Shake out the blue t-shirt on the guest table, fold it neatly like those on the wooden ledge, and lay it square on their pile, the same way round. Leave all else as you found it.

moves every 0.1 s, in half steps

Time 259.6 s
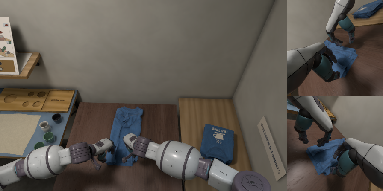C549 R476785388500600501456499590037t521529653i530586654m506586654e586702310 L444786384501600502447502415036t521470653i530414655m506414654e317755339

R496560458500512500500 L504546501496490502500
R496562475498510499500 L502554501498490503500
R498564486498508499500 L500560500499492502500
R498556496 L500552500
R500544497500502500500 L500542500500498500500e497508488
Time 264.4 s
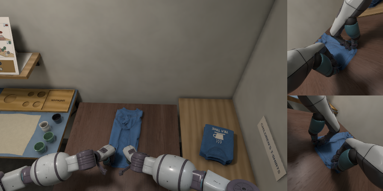C549 R474803383500600501462499593000t521546655i530564655m506566654e584717308 L445803384500600500453500412001t521456655i530436655m506434655e320762334

R503506500t503529489i498480492m501491496 L498508499t500489497i499508497m500503498
Rt504538484i498475489m501488495 Lt502476492i499515494m501507496
R503506500 Lt504465485i498522490m501510494
L498506499t504462484i498525489m501511495
R502508501
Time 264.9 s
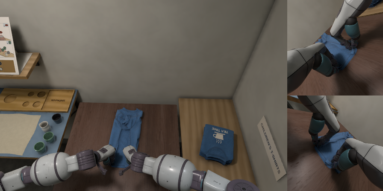C549 R474803382500600500462500593000t520547654i530562655m506562653e584717307 L445803384500600500453500412000t521455654i531437655m506438653e320762334

hold
hold
R503506500 L499508502
hold
hold
R502508501
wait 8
R502506501
hold
hold
hold
R502498501 L499496502
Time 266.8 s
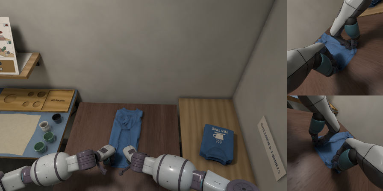C549 R474803382500600500462500593000t520547654i530563655m506562653e583717308 L445803384500600500453500412000t521455654i530437655m506439653e320762334

R502486504 L498486503
R504470508 L500472507
R502458511 L500460510
R502454511 L501454513
R502456514e504468508 L499454514
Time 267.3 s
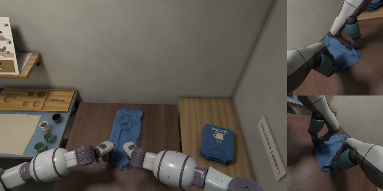C549 R475794385500600500462500593000t520547654i529563655m506562653e584713308 L445795386500600500453500412000t521455654i530437655m506439653e320760337

R503456520e502466511 L501456518
R502458521e499468512 L502458521
R502458524 L502460524
R504460525 L501458526
R503462527 L503460527
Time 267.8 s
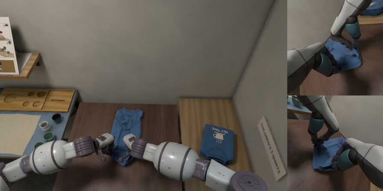C549 R476784390500600500462500593000t520547654i529563655m506562653e584706311 L445784392500600500453500412000t521455654i530437655m506439653e323757342

R503462530 L503462530
R501468528 L504472525
R500480520499500502500 L502478521
R500490510
L500494503
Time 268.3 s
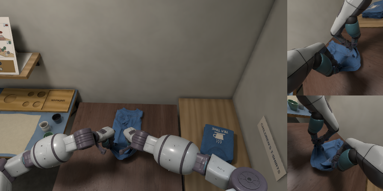C549 R476778396500600500462500593000t520547654i529563655m506562653e583702313 L446778397500600500453499412000t521455654i530437655m506439653e325754346

hold
hold
hold
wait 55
R504492511e498486506 L499492512e500490507
R509484522498500499500 L498484523e502486514
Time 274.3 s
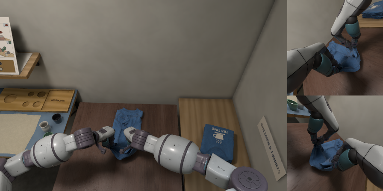C549 R477777397500600500463500593000t520547654i529563655m506562653e583701313 L446777398500600500453500412000t521455654i530437655m506439653e325754347

R514474535 L496474536497500500500e506482519
R515472543496500499500 L495474544e512484521
R516468552 L496470552496500499500e514482525
R515474551496500502500 L498476553e515484523
R512478554496500502500 L498478556496500499500
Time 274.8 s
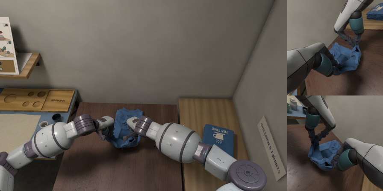C549 R481770408499600496462503593000t520547654i529563655m506562653e581695316 L445770410500600497453497412000t521455654i530437655m506439653e328750352

R513482557496502499500 L500480557496500499500
R512488558496502499500 L502486558496500499500
R511488560496500499500 L503488560496500499500
R512490561496500499500e475490527 L504490558
R511492560496500499500e471492529 L505492561497498500500
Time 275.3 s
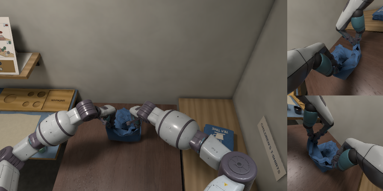C549 R484767423500600491463508592000t520547654i529563655m506562653e575692323 L446767425500600492453493412000t521455654i530437655m506439653e334747358

R509498559497500500500e469498529 L506500559494498501500
R506504559497500500500e466504529 L505504561
R509516559497500500500e466512529 L504516558497500500500
R506520559497500500500e461516533 L504520558497500500500
R504522558497500500500e460518530 L504522558497500500500
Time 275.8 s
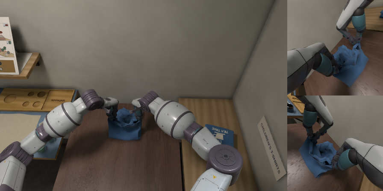C549 R486770439499599487462511592000t520547654i529563655m506562653e566694331 L448770440499599488453488412000t521455654i530437655m506439653e342745364

R504524555497500500500e457518531 L506522556498500499500
R505528554497502500500 L502526554498500499500
R505528551498502499500 L502528551498500499500
R504532548498500499500 L502532548
R504536545 L504536545500500500500
